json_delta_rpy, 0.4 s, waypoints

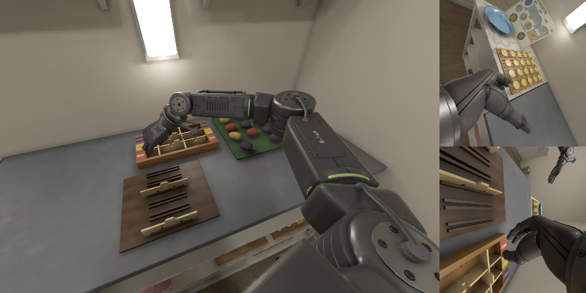R 614 -90 967, 56 10 -82, -28 96 -7, 21, tips 13 22 104, 20 56 106, 5 56 105, -8 34 55, -18 33 50. L 421 605 1056, 69 -68 -25, -50 -70 50, 81, tips 13 10 103, 18 -89 104, 3 -90 105, -11 -90 102, -24 -88 86. Base. Head -33 42. Camera 123 -44 1358, 63 -40 -67, -54 -84 0

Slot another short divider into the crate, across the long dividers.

{"right": {"position": {"x": -144.2, "y": 28.0, "z": 4.5}, "rotation": {"roll": 2.7, "pitch": 1.1, "yaw": 36.2}, "thumb": {"thumb_x": 0.0, "thumb_y": -0.1, "thumb_z": 0.0}, "index": {"index_x": 0.0, "index_y": 0.6, "index_z": 0.0}, "middle": {"middle_x": 0.0, "middle_y": -0.1, "middle_z": 0.0}, "ring": {"ring_x": 0.0, "ring_y": 0.0, "ring_z": 0.1}, "little": {"little_x": 0.3, "little_y": 0.1, "little_z": -0.6}}, "left": {"position": {"x": 0.4, "y": 0.3, "z": -0.2}, "rotation": {"roll": 0.0, "pitch": 0.0, "yaw": 0.1}}}
